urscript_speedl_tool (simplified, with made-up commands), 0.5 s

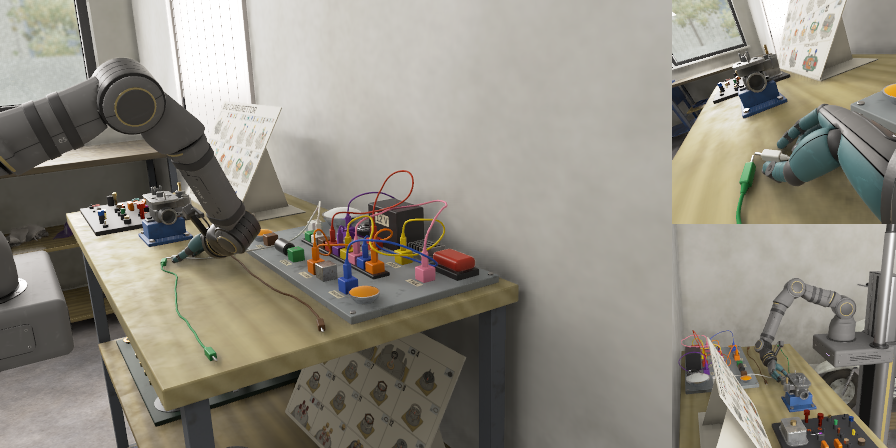R -333 369 1180, -85 50 18, 21 0 98, 12, tips 14 22 105, 13 57 105, 5 37 63. Base. Camera 378, -2 26 96, 100 6 0

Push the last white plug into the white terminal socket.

speedl(in_tool([0.000, 0.000, 0.000, 0.00, 0.00, 0.00]), a=5)
rq_move(255)
set_thumb([0.000, 0.014, 0.000])
set_index([0.001, -0.016, 0.001])
set_middle([0.000, 0.000, 0.000])
set_base([0.000, 0.000, 0.000])
